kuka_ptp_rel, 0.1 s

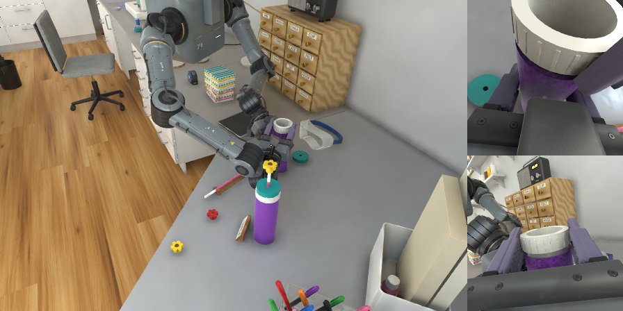R joints 56 49 -72 58 -38 97 -146, 535 -261 1012, -12 94 33, 99 12 1, 61. L joints 42 -10 -79 76 25 -57 38, 540 -263 918, 80 -39 -46, -44 -90 0, 65. Torso joints 392. Base. Camera 837 -1113 1567, -40 69 -61, 87 49 -1

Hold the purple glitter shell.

R: PTP_REL {A1 0.00, A2 -0.02, A3 -0.05, A4 -0.04, A5 0.04, A6 0.02, A7 0.04}
R: GRIP(86.2)
L: GRIP(54.7)
